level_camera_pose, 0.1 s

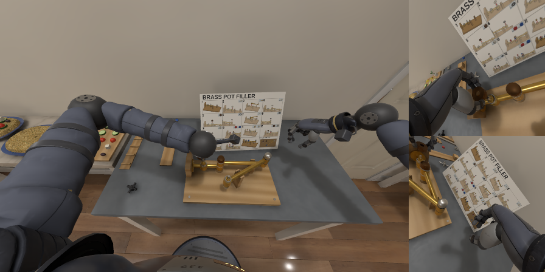R 374 425 356, 0 100 0, -58 0 81, 22, tips 15 29 124, 23 66 126, 7 65 125, -10 40 66, -22 39 60. L -13 471 331, 0 100 0, 22 0 -98, 32, tips 15 -24 124, 24 -71 125, 6 -71 125, -10 -43 56, -22 -42 51. Base. Camera 607, 0 73 68, 100 0 0
R594606339500600500442500581022t500500500i500500500m500500500r500500500l500500500 L497618333500600500522500402032t500500500i500500500m500500500r500500500l500500500 B500500500

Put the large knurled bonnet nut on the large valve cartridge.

R593606339 L499621331500600500523500403017t501482496i499510498m500508497
